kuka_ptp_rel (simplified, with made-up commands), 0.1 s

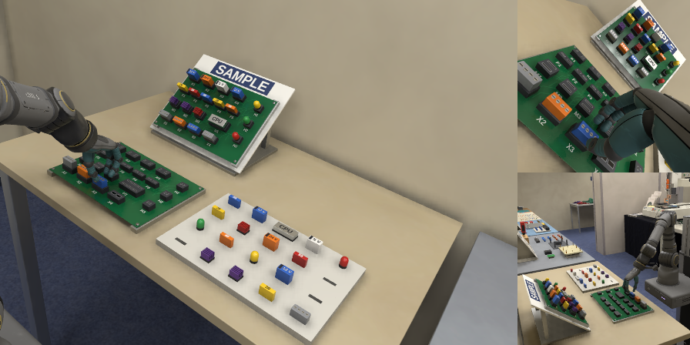R joints -21 2 12 116 -37 34 59, 448 199 42, 2 1 -100, 100 1 2, 19, tips 13 24 104, 20 56 105, 5 56 105. Torso joints 428. Base. Camera -52 -471 581, 74 43 -52, 57 -81 14

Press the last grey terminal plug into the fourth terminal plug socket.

PTP_REL {A1 1.96, A2 -1.09, A3 -2.12, A4 0.80, A5 3.86, A6 -1.57, A7 -6.52}
GRIP(34.1)
